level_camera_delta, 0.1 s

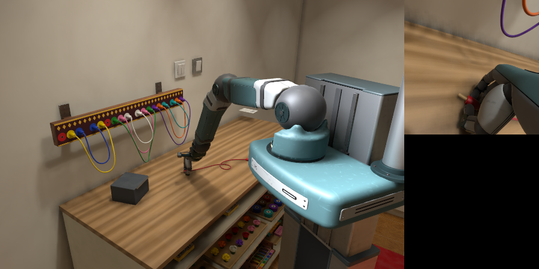R -81 709 1277, -19 98 -2, -19 -1 98, 4, tips 18 33 106, 18 59 108, 7 43 69. Base. Camera 1506, 0 37 93, 100 0 0

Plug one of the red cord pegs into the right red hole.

R498501500499521519497t500501499i500497499m500501498 B500500500
